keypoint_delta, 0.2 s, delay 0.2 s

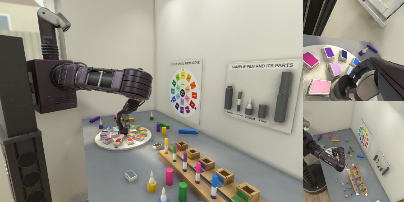R -155 290 775, 0 100 0, -82 0 57, 17, tips 12 26 103, 20 58 104, 5 54 103, -8 34 51, -17 33 46. Base. Camera 349, 0 19 98, 100 1 0

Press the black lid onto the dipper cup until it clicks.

R501514499497500500505500495t501501501i500499501m500501501r500501500l500501500 B500500500
